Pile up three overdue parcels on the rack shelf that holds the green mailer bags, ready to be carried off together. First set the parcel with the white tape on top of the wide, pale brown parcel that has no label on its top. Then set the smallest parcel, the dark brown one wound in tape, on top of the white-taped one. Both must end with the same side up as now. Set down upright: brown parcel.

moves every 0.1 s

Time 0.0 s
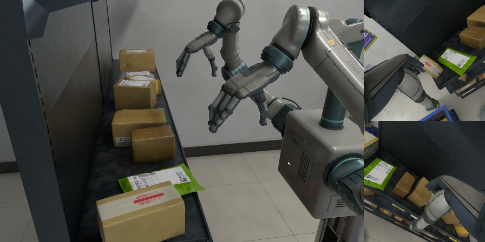C525 R510564484499600499401499486093t515490622i521603619m504605623r487605619l472601598e552580545 L528564391500600500599500515093t515510622i521397619m504395623r487394619l472398598e594569339

hold
Rt500498500i500502499
Rt500491498i500510495m500506497r500503499
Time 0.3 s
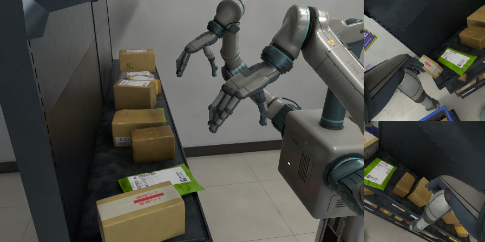C525 R510564484499600499401499486093t515489622i521605619m504605623r487605619l472601598e552580545 L528564391500600500599500515093t515510622i521397619m504395623r487394619l472398598e594569339

Rt499482493i500519488m500514492r500507496l499506496
Rt500478487i500521485m500521486r500519488l499511492
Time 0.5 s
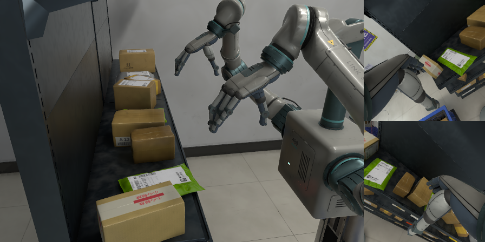C525 R510564484499600499401499486093t514477618i521617612m504615618r487610617l471605596e552580545 L528564391500600500599500515093t515510622i521397619m504395623r487394619l472398598e594569339

Rt501481485i500517485m500519485r500520485l498517485
Rt499490490r500516487l498515484
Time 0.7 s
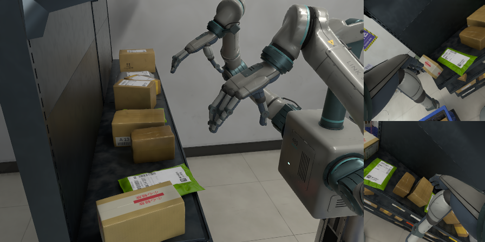C525 R510564484499600499401499486093t515465608i521628602m504627608r487625607l470615587e552580545 L528564391500600500599500515093t515510622i521397619m504395623r487394619l472398598e594569339

Rt500496495i500504495m500507493r500507493
Rt500499498r500506494
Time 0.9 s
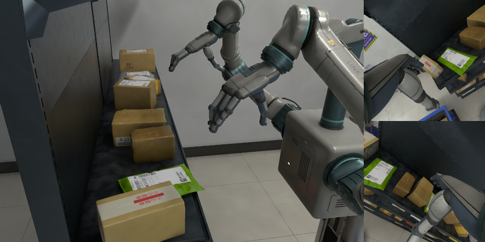C525 R510564484499600499401499486093t514463606i521630600m504630605r487629603l469621581e552580545 L528564391500600500599500515093t515510622i521397619m504395623r487394619l472398598e594569339

Rt501500499i500498501m501500500r500501498
R499501496500498501500t500509506i500488510m500487510r500488510l503490511 L500500498
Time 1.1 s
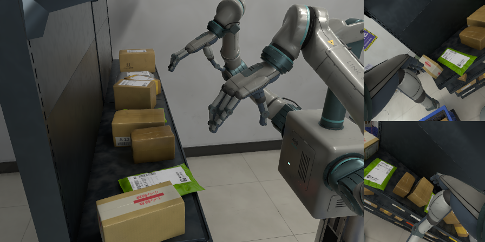C525 R510564484499600499401499486093t515463605i521630600m504632604r487631600l469622579e552580545 L528564391500600500599500515093t515510622i521397619m504395623r487394619l472398598e594569339

R498502491501495502500t500511509r500488510 L501500495
R497504484502492503500t500512509i500489510m500488510r500489509l502490510 L502500489
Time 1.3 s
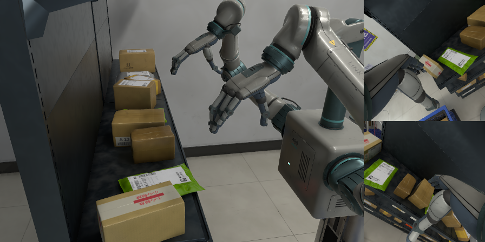C525 R510564482498600500401498483093t515469610i521621607m504622611r487622609l471615588e550580544 L528564391500600500599500515093t515510622i521397619m504395623r487394619l472398598e594569339

R496506478503490503500t500510506i500490507m500493505 L502500484
R495507473504488504500t500504502i500495503m500496503r500496503l500497503 L502500484
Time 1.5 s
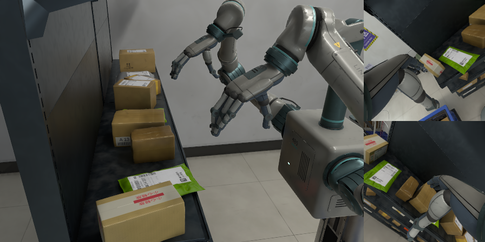C525 R509566476494600503404495473093t515477616i521614613m504616616r487618612l471611592e548581542 L529564386500600500599500515093t515510622i521397619m504395623r487394619l472398598e596571337

R494508469504485506500i500496503m500496503r500496503 L502500488
R493508468504484506500t500500499 L501500493
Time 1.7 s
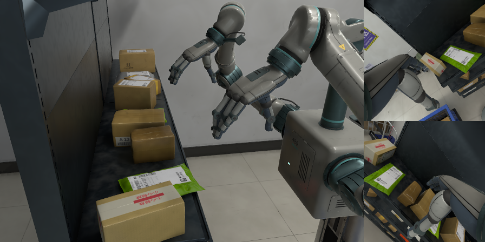C525 R507567469489599505408492462093t515478616i521613614m504614618r487615614l472610593e544583539 L530564384500600501599500515093t515510622i521397619m504395623r487394619l472398598e597572336

R493509467504484506500t500502500
R494509468504484506500t500504501i500499500r500499501
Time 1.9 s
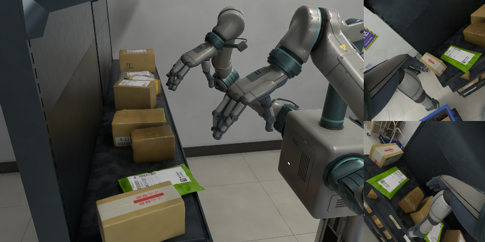C525 R506569464486599507412490454093t515478616i521612615m504613618r487614614l472609593e540584535 L530564384500600500599500515093t515510622i521397619m504395623r487394619l472398598e597572336

R494509467504484506500t500502501i500498500m500499500
R494509467503484506500t500501501i500500499m500500499
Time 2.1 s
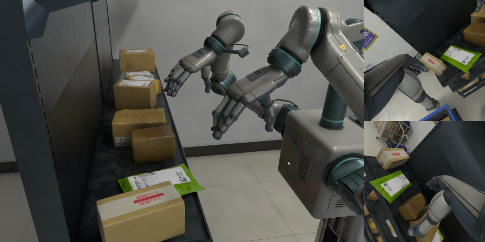C525 R504571455479597508420488441093t515481617i521611615m504613618r487614615l472609593e537586531 L530564384500600500599500515093t515510622i521397619m504395623r487394619l472398598e597572336

R494509467503483506500t500501501m500500499
R493508468504484505500i500501500m500501500
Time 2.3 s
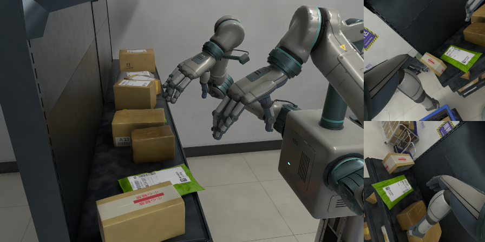C525 R502573448474596508429486431093t515481618i521611614m504613618r487614615l472609593e534588527 L530564384500600500599500515093t515510622i521397619m504395623r487394619l472398598e597572336

R493508468504484506500
R494509468504484506500
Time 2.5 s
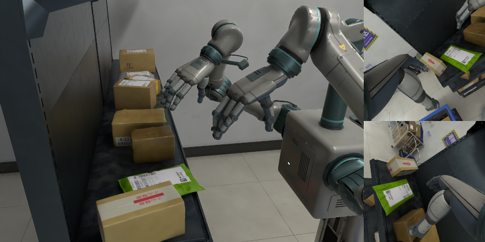C525 R501574441469595507438486422093t515482618i521612614m504614618r487614615l472609593e532590522 L530564384500600500599500515093t515510622i521397619m504395623r487394619l472398598e597572336

R494509467504483506500
R493509468504484506500m500499500
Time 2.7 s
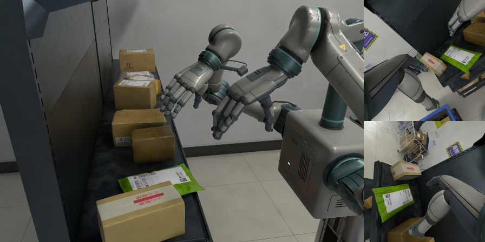C525 R499576434464593506449486415093t515482618i521612614m504614618r487614615l472609593e530592518 L530564384500600500599500515093t515510622i521397619m504395623r487394619l472398598e597572336

R493509468504484506500
R494509468504484506500
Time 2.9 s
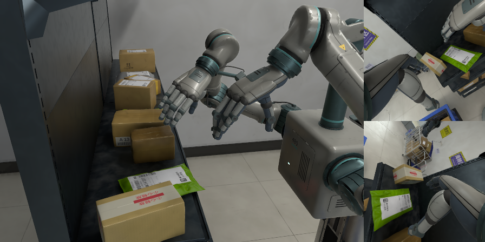C525 R498578427459591505460487409093t515482618i521612615m504613618r487614615l472609593e528593513 L530564384500600500599500515093t515510622i521397619m504395623r487394619l472398598e597572336

R494509468503484506500
R494509468503484506500
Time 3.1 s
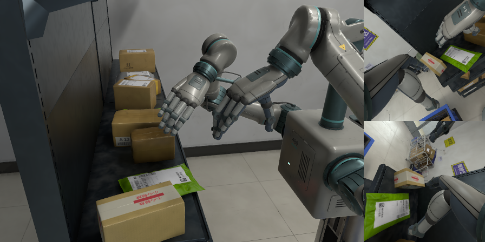C525 R496580420455589502472488405093t515482618i521612615m504613618r487614615l472609593e527595509 L530564384500600500599500515093t515510622i521397619m504395623r487394619l472398598e597572336

R493509468504483506500
R493509468504484506500
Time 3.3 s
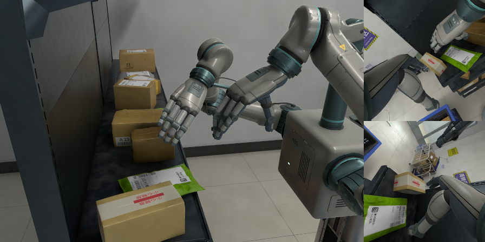C525 R495581415451587500482490402093t515482618i521612615m504613618r487614615l472609593e526596504 L530564384500600500599500515093t515510622i521397619m504395623r487394619l472398598e597572336

R493510468504484506500
R492510468504484506500
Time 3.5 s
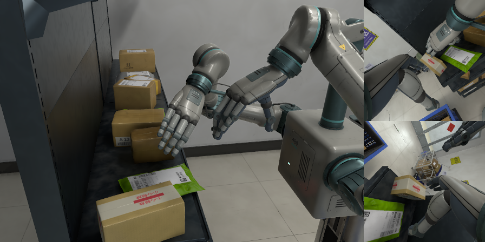C525 R493584406447585496497494400093t515482618i521612615m504613618r487614615l472609593e525597499 L530564384500600500599500515093t515510622i521397619m504395623r487394619l472398598e597572336

R492510469504484506500
R491511468504483506500
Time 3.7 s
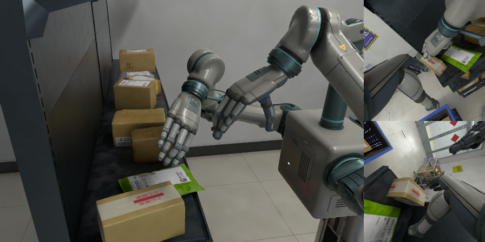C525 R491586399444583492510497400093t515482618i521612615m504613618r487614615l472609593e525598494 L530564384500600500599500515093t515510622i521397619m504395623r487394619l472398598e597572336

R490512468503484506500
R489513468503484506500
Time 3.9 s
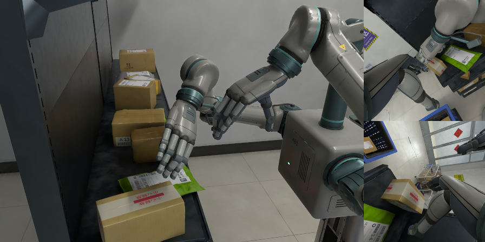C525 R489589391442580488521501402093t515482618i521612615m504613618r487614615l472609593e526599489 L530564384500600500599500515093t515510622i521397619m504395623r487394619l472398598e597572336

R487515468504484506500
R486516471504486505500
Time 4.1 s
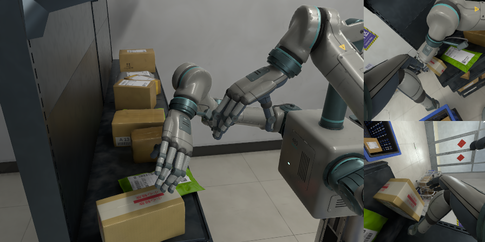C525 R486592384440579483533505406093t515482618i521612615m504613618r487614615l472609593e527599483 L530564384500600500599500515093t515510622i521397619m504395623r487394619l472398598e597572336

R485516476503489505500
R486515483501492504500
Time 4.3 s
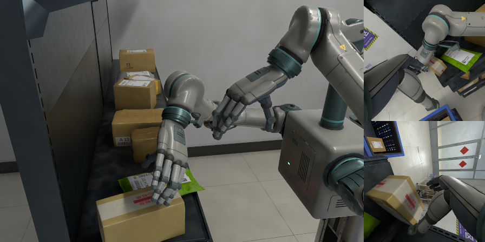C525 R482595379439577481540508409093t515482618i521612615m504613618r487614615l472609593e528599478 L530564384500600500599500515093t515510622i521397619m504395623r487394619l472398598e597572336

R487512490500495502500
R492508496
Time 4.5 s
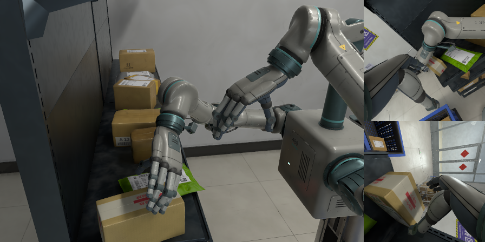C525 R480597378439576479542509410093t515482618i521612615m504613618r487614615l472609593e528600475 L530564384500600500599500515093t515510622i521397619m504395623r487394619l472398598e597572336

R497503499
hold
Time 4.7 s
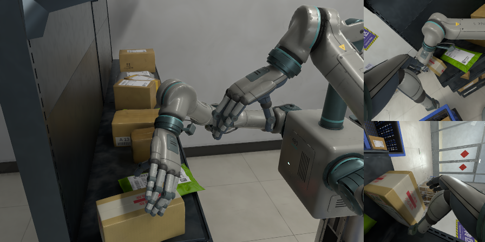C525 R479598378439576479542508410093t515482618i521612615m504613618r487614615l472609593e529600475 L530564384500600500599500515093t515510622i521397619m504395623r487394619l472398598e597572336

hold
R500500500
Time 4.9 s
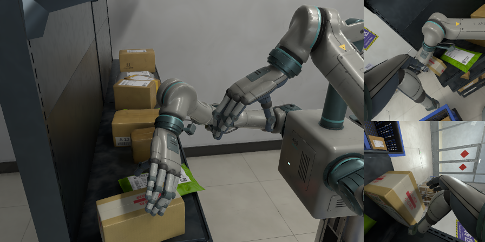C525 R480598377439576479542508410093t515482618i521612615m504613618r487614615l472609593e529600475 L530564384500600500599500515093t515510622i521397619m504395623r487394619l472398598e597572336

R498506500
R497512501
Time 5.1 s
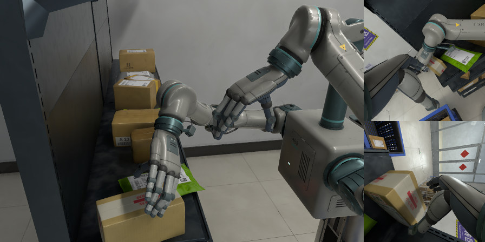C525 R479599377439576479542508410093t515482618i521612615m504613618r487614615l472609593e528601475 L530564384500600500599500515093t515510622i521397619m504395623r487394619l472398598e597572336

R497518501
R497521500500501500500t500504502i500494503m500496503r500493504l500496503
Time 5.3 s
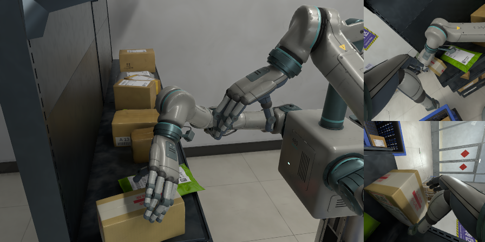C525 R479603378439576479542508410093t515482618i521612615m504613618r487614615l472609593e528603476 L530564384500600500599500515093t515510622i521397619m504395623r487394619l472398598e597572336

R497519500t500505503
R498515500i500495503m500496503r500492503l500496503
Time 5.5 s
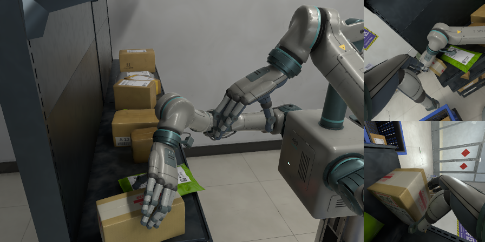C525 R478608378439576479541508409093t515485620i521607617m504609621r488608619l472606595e527606477 L530564384500600500599500515093t515510622i521397619m504395623r487394619l472398598e597572336

R499510499i500496502m500495502r500493501l500493504
R500506499t500502501i500496502m500494502l500494504
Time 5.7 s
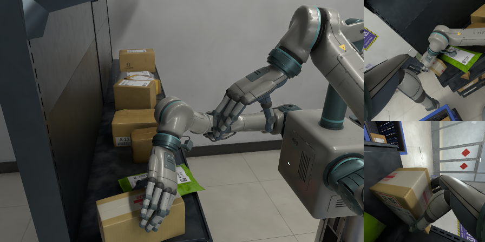C525 R477610377439576479541508409093t514487621i521605618m504607622r488603619l472602598e527608477 L530564384500600500599500515093t515510622i521397619m504395623r487394619l472398598e597572336

R500503500t500504501i500496502m500495501r500494500
Rt501500499m500496500r500494500l500499501
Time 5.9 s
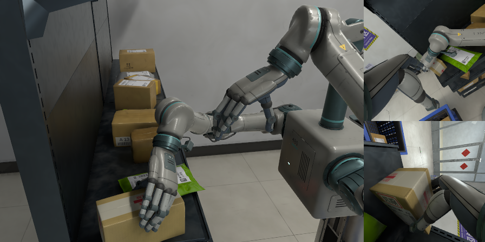C525 R478610377439576479541509409093t513488621i521603619m504603623r488600619l472600599e527608477 L530564384500600500599500515093t515510622i521397619m504395623r487394619l472398598e597572336

Ri500502499m500495500r500494500l500499501
R499501500m500494500r500494500l500497502
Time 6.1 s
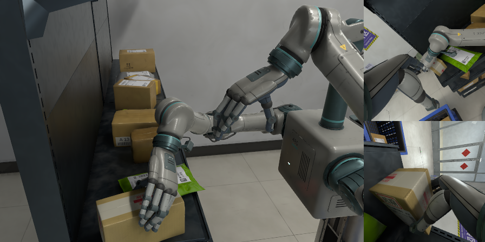C525 R478610377439576479541509409093t514487620i521604619m504600623r488596619l471599600e527608477 L530564384500600500599500515093t515510622i521397619m504395623r487394619l472398598e597572336

Rm500494500r500494500
Rt501499500m500494500r500494500l501496502
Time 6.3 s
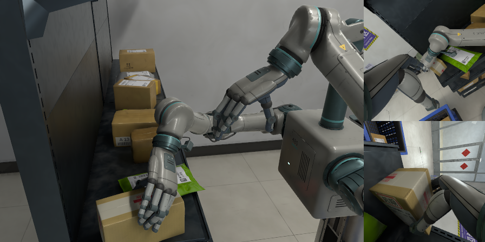C525 R478610378439576479541509409093t514487620i521605618m504597623r488593619l471597601e527608477 L530564384500600500599500515093t515510622i521397619m504395623r487394619l472398598e597572336

Rm500494500r500494500l501496502
Rm500494500r500494500
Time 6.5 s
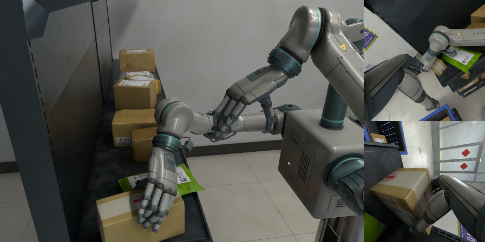C525 R478610377439576479541508409093t514486620i521605618m504593623r488589619l472594602e527608477 L530564384500600500599500515093t515510622i521397619m504395623r487394619l472398598e597572336

Rm500494500r500494500l500496502
Rm500495500r500499500l500496502
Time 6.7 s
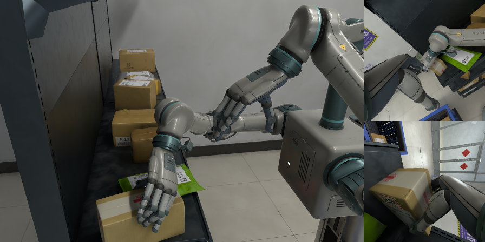C525 R478610377439576479541509409093t514485620i521605618m504589623r488587619l472592603e527608477 L530564384500600500599500515093t515510622i521397619m504395623r487394619l472398598e597572336

Rm500495500l500496502
Rt501506501i500496501m500499500r500504500l500501500
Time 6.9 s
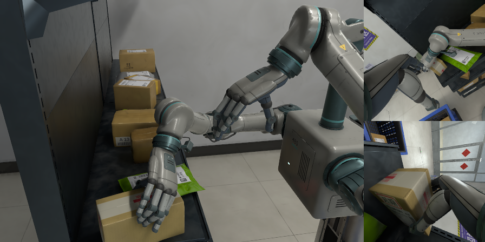C525 R478610377439576479541509409093t514486620i521605618m504589623r488588619l472590604e527608477 L530564384500600500599500515093t515510622i521397619m504395623r487394619l472398598e597572336

Rt501517504i500490503m500496500
Rt501528504i500486504m500492500
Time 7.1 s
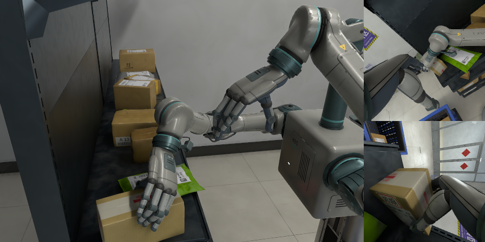C525 R477610378439576479541509409089t514491621i521600620m504590623r488591619l472592603e527608477 L530564384500600500599500515093t515510622i521397619m504395623r487394619l472398598e597572336

R500500499t501528503i500487503m500489499
R500494499t501528502i500486503m500484498r500495500l500498501
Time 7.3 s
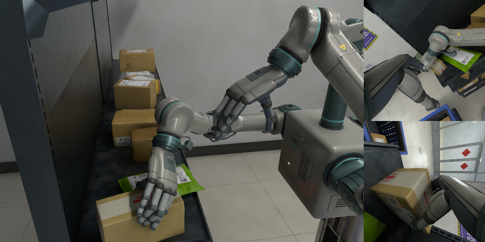C525 R477610378439576480541509409085t514493622i521597621m504589623r488591619l472592603e527608477 L530564384500600500599500515093t515510622i521397619m504395623r487394619l472398598e597572336

R500486500t502529502l500497501
R500475503m500484498
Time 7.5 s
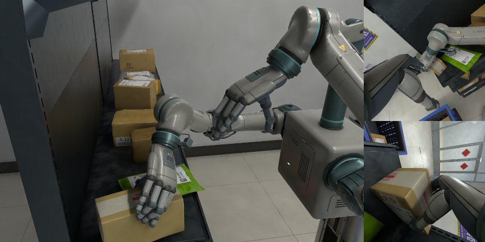C525 R477608377439576480541509409085t516493622i521597621m504588623r488588619l472590604e527606476 L529564384500600500599500515093t515510622i521397619m504395623r487394619l472398598e597572336

R501466509t499529502m500486498r500497500 L501500501
R501461518r500499500
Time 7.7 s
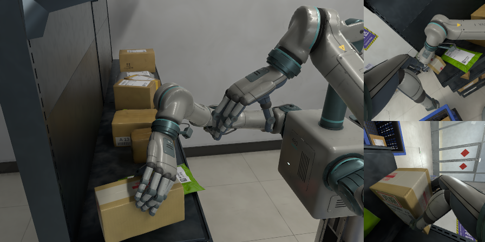C525 R477599380439576479541508409085t516492622i521597621m504587623r488587619l472589604e528602476 L529564384500600500599500515093t515510622i521397619m504395623r487394619l472398598e597572336

R498459528500501500500
R496462537500502500500
